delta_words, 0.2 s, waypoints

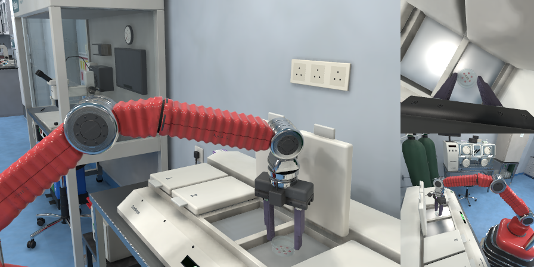R 208 492 827, 10 99 13, 81 0 -59, 61. Camera 526, 0 26 97, 100 0 0

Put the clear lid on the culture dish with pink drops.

R left 1 down 4 close 9
